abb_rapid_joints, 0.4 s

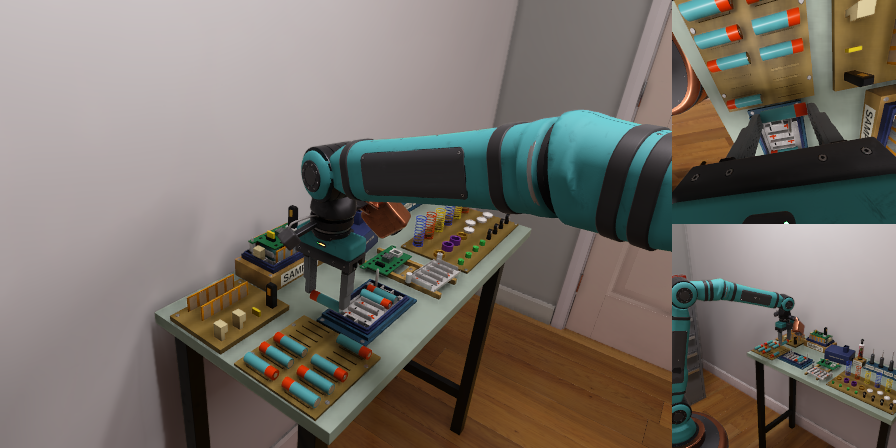R joints 8 6 103 0 71 73, 700 -88 865, 0 0 -100, 99 17 0, 63. Camera 201 407 1348, 63 -64 -45, -69 -72 6
MoveAbsJ [7.8,6.2,102.8,0.0,70.8,72.6], vmax, fine, tool0;
g_MoveTo 63.1;

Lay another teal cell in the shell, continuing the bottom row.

MoveAbsJ [16.4,7.6,101.5,0.1,70.7,65.0], vmax, fine, tool0;
g_MoveTo 60.1;
